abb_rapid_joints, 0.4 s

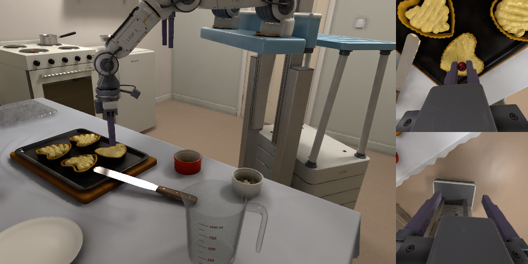R joints -21 16 129 0 35 21, 580 -70 347, 0 0 -100, 0 -100 0, 80. L joints 2 82 54 0 44 -2, 836 200 80, 0 0 -100, 0 -100 0, 16. Torso joints 861. Camera 892 1051 471, -35 -85 -39, -93 36 4
T_ROB_R: MoveAbsJ [-20.9,15.7,128.9,0.0,35.4,20.9], vmax, fine, tool0;
T_ROB_R: g_MoveTo 80.0;
T_ROB_L: MoveAbsJ [1.5,82.1,54.4,0.0,43.6,-1.5], vmax, fine, tool0;
T_ROB_L: g_MoveTo 15.6;
Set_torso [860.6];

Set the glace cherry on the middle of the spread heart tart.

T_ROB_L: MoveAbsJ [1.5,85.8,50.8,0.0,43.4,-1.5], vmax, fine, tool0;
T_ROB_L: g_MoveTo 14.5;
